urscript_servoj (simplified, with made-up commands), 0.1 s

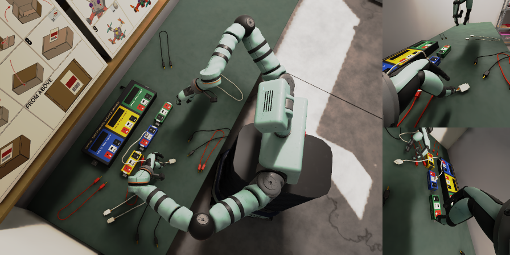R joints 130 65 -86 118 -117 77 -147, 519 -60 143, 5 -8 -100, 86 50 0, 13, tips 12 21 105, 13 57 105, 5 36 62. L joints 114 73 -107 82 -36 77 116, 545 191 52, -54 -31 -78, -50 87 0, 10, tips 12 -24 105, 13 -56 106, 5 -37 62. Torso joints 119. Base. Camera 441 530 1333, 2 -38 -93, -97 -23 8
right: servoj([2.2770, 1.1340, -1.5028, 2.0518, -2.0434, 1.3422, -2.5585])
right: rq_move(213)
right: set_thumb([0.012, 0.021, 0.105])
right: set_index([0.013, 0.057, 0.105])
right: set_middle([0.005, 0.036, 0.062])
left: servoj([1.9955, 1.2683, -1.8728, 1.4284, -0.6256, 1.3471, 2.0328])
left: rq_move(222)
left: set_thumb([0.012, -0.024, 0.105])
left: set_index([0.013, -0.056, 0.106])
left: set_middle([0.005, -0.037, 0.062])
set_torso([0.119])
set_base([0.000, 0.000, 0.0000])

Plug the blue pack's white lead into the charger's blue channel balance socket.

right: set_thumb([0.012, 0.021, 0.104])
right: set_index([0.012, 0.057, 0.105])
left: servoj([1.9908, 1.2721, -1.8726, 1.4462, -0.6205, 1.3313, 2.0389])
left: rq_move(218)
left: set_thumb([0.012, -0.021, 0.105])
left: set_index([0.013, -0.058, 0.106])
